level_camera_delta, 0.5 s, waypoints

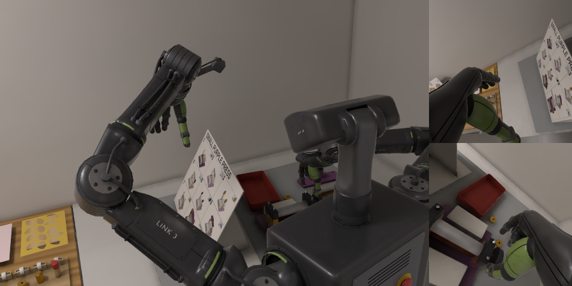R 243 763 1179, -1 100 0, -35 0 94, 40, tips 15 9 124, 15 85 125, 7 43 74, -10 40 66, -21 39 60. L -131 442 950, 0 100 0, 57 0 -82, 96, tips 15 12 123, 21 -106 124, 4 -106 125, -13 -107 122, -28 -104 102. Base. Camera 912, -3 45 89, 100 8 0

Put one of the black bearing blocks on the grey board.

R500531499500500500495t500506500i500494500m500500500r500500500l500500500 L500500499 B500500500
